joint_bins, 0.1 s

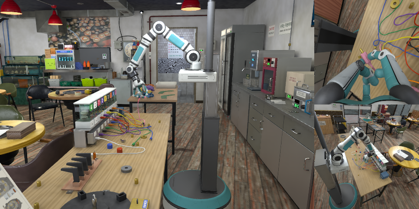R joints -5 43 107 19 59 24, 449 106 1070, -46 24 -85, 70 -48 -52, 38, tips 0 28 100, 14 -1 144, 16 22 108, -16 22 108, -13 0 144. Torso joints 919. Base. Camera 106 2040 1418, 12 -97 -21, -99 -12 -1

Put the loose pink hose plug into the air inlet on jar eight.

128 124 128 135 130 139 62 128 128 128 128 128 128 128 128 128 128 128 128 128 128 128 128 128 128 128
